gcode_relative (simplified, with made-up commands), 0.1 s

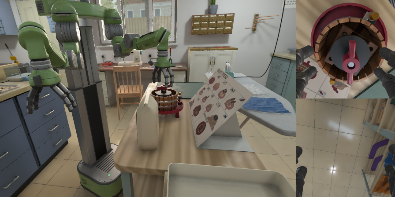R 393 -548 216, 0 0 -100, 84 55 0, 126, tips 18 -74 147, 18 74 147, -18 74 147, -18 -74 147. L 607 -29 200, 0 0 -100, -88 47 0, 98, tips 19 58 146, 18 -56 146, -18 -56 146, -18 57 147. Base. Camera 998 -845 462, -48 80 -37, 86 50 -3

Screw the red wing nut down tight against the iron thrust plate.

T2 G91 G1 X0.0 Y3.1 Z-0.8 A0.0 B0.0 C0.0 S83.0
T2 M100 (thumb) 0.0 -2.3 -0.3
T2 M100 (index) 0.0 4.4 -0.3
T2 M100 (middle) 0.0 4.2 -0.3
T2 M100 (ring) 0.0 -3.8 -0.3
